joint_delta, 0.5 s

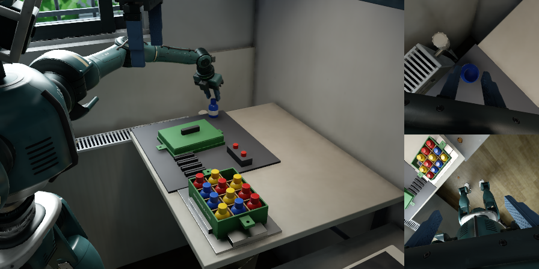R joints 159 6 -119 67 -22 106 -128, 351 -25 1410, 0 0 -100, 0 -100 0, 110. L joints 90 81 -110 48 90 -55 -145, 378 794 962, 18 37 -91, 90 -43 0, 36. Torso joints 455. Base. Camera 529 -637 1597, -12 86 -49, 99 13 -1

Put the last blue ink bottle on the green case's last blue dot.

L469486497480529521492483 B500500500
